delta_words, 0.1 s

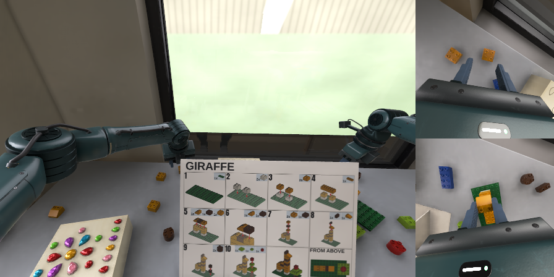R 471 401 458, -9 98 19, 88 -1 47, 31. L -116 444 541, -11 91 39, 96 0 27, 52. Base. Camera 1259, 0 52 86, 100 0 0

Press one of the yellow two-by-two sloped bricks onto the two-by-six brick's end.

R right 1 down 16 close 30 L right 0
